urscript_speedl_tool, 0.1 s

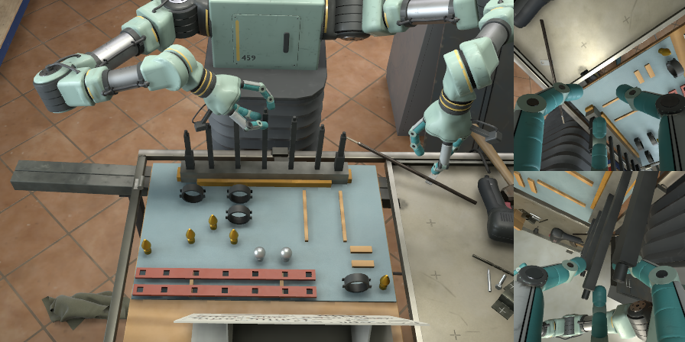R 15 943 946, 78 63 5, 1 -9 100, 37, tips 0 -26 147, 23 13 147, -23 13 147. L 372 913 794, -1 100 0, -9 0 -100, 45, tips 0 31 147, 27 -15 147, -27 -15 146. Base. Camera 1186, 0 77 64, 100 0 0

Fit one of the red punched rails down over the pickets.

speedl(in_tool([-0.103, 0.006, -0.092, 0.00, 0.00, 0.00]), a=5) # right
rq_move(189) # right
set_thumb([0.000, 0.000, 0.000]) # right
set_index([0.000, 0.000, 0.000]) # right
set_middle([0.000, 0.000, 0.000]) # right
speedl(in_tool([-0.133, 0.103, 0.108, 0.00, 0.00, 0.00]), a=5) # left
rq_move(201) # left
set_thumb([0.000, 0.068, 0.020]) # left
set_index([0.096, -0.048, 0.029]) # left
set_middle([-0.087, -0.049, 0.030]) # left
set_base([0.000, 0.000, 0.00])
